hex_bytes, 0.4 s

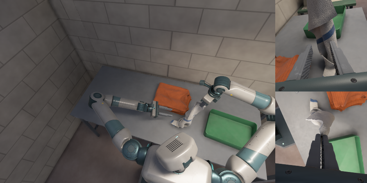R 348 892 492, -9 99 11, 75 0 67, 4. L 160 1099 547, 92 38 -7, -10 8 -99, 42. Base. Camera 1342, -8 81 58, 100 10 0

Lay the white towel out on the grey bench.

7FD8008037887F4B63FC887B7B78328308367E0AC0800800800
